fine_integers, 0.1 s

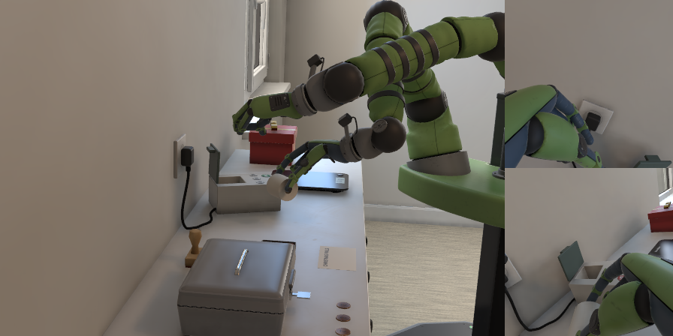R 709 -92 115, 71 -30 -63, -30 -95 11, 36, tips 15 5 147, 15 77 144, 7 36 67. L 795 -102 235, -19 -75 -64, -95 31 -7, 19, tips 17 -17 147, 15 -68 144, 6 -34 81. Camera 1732 1106 539, -59 -77 -25, -79 61 3
70858,-9234,11467,26308,-3406,12112,3646,1511,489,14666,1487,7717,14379,654,3553,6682,79536,-10164,23513,13648,-19411,7205,1910,1698,-1681,14660,1492,-6788,14420,616,-3393,8114

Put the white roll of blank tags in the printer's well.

69810,-14847,14042,26021,-4131,11774,2144,1544,1542,14768,1610,6162,14074,655,3551,6659,79525,-10234,23469,13657,-19414,7200,1886,1513,-1397,14578,1488,-6825,14421,628,-3392,8252
